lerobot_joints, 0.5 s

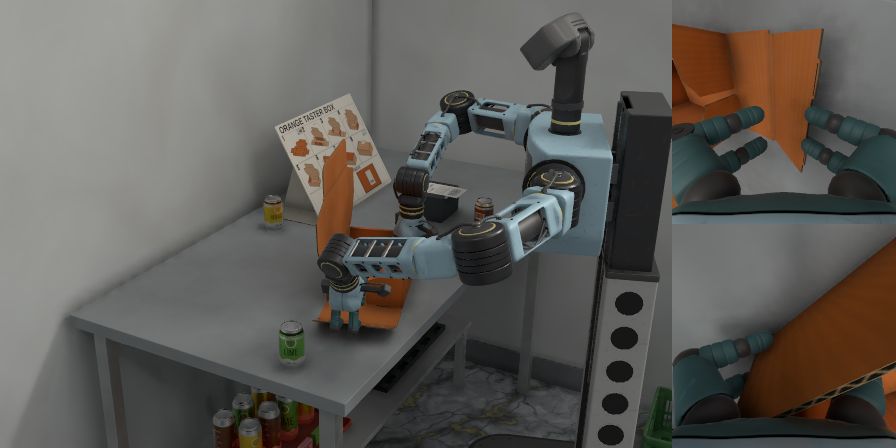R joints 91 41 -111 117 81 -73 30, 383 -119 -1, 0 -1 -100, 67 74 -1, 6, tips 19 -16 107, 19 6 107, -19 10 108, -19 -17 108. L joints 91 69 -106 98 -61 62 107, 460 250 45, -1 -52 -85, 1 85 -52, 35, tips 18 26 110, 19 -25 109, -19 -25 110, -19 26 110. Torso joints 616. Base. Camera 163 1829 922, 19 -90 -38, -98 -20 0
{"right_j1.pos": 90.9, "right_j2.pos": 40.6, "right_j3.pos": -110.6, "right_j4.pos": 117.5, "right_j5.pos": 80.8, "right_j6.pos": -72.6, "right_j7.pos": 30.3, "right_grip.pos": 6, "right_thumb_x.pos": 18.8, "right_thumb_y.pos": -16.3, "right_thumb_z.pos": 107.0, "right_index_x.pos": 18.6, "right_index_y.pos": 6.1, "right_index_z.pos": 106.6, "right_middle_x.pos": -18.6, "right_middle_y.pos": 9.5, "right_middle_z.pos": 107.6, "right_ring_x.pos": -18.6, "right_ring_y.pos": -17.5, "right_ring_z.pos": 107.8, "left_j1.pos": 90.6, "left_j2.pos": 69.1, "left_j3.pos": -106.5, "left_j4.pos": 98.3, "left_j5.pos": -60.9, "left_j6.pos": 62.0, "left_j7.pos": 106.5, "left_grip.pos": 31, "left_thumb_x.pos": 18.5, "left_thumb_y.pos": 25.7, "left_thumb_z.pos": 110.0, "left_index_x.pos": 18.6, "left_index_y.pos": -25.1, "left_index_z.pos": 109.3, "left_middle_x.pos": -18.6, "left_middle_y.pos": -24.8, "left_middle_z.pos": 109.8, "left_ring_x.pos": -18.6, "left_ring_y.pos": 25.7, "left_ring_z.pos": 110.0, "t1.pos": 616.3, "forward.pos": 0.0, "left.pos": 0.0, "turn_left.pos": 0.0}

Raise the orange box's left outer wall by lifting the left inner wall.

{"right_j1.pos": 90.2, "right_j2.pos": 40.4, "right_j3.pos": -110.9, "right_j4.pos": 116.8, "right_j5.pos": 80.9, "right_j6.pos": -72.0, "right_j7.pos": 29.7, "right_grip.pos": 0, "right_thumb_x.pos": 18.9, "right_thumb_y.pos": -12.1, "right_thumb_z.pos": 104.3, "right_index_x.pos": 18.6, "right_index_y.pos": -2.3, "right_index_z.pos": 100.4, "right_middle_x.pos": -18.6, "right_middle_y.pos": 0.7, "right_middle_z.pos": 100.3, "right_ring_x.pos": -18.6, "right_ring_y.pos": -7.2, "right_ring_z.pos": 100.5, "left_j1.pos": 87.9, "left_j2.pos": 68.5, "left_j3.pos": -107.5, "left_j4.pos": 95.6, "left_j5.pos": -62.6, "left_j6.pos": 60.5, "left_j7.pos": 103.9, "left_grip.pos": 25, "left_thumb_x.pos": 18.5, "left_thumb_y.pos": 22.2, "left_thumb_z.pos": 108.6, "left_index_x.pos": 18.6, "left_index_y.pos": -20.0, "left_index_z.pos": 106.8, "left_middle_x.pos": -18.6, "left_middle_y.pos": -19.7, "left_middle_z.pos": 107.2, "left_ring_x.pos": -18.6, "left_ring_y.pos": 20.7, "left_ring_z.pos": 107.8, "t1.pos": 615.7, "forward.pos": 0.0, "left.pos": -0.1, "turn_left.pos": 0.0}
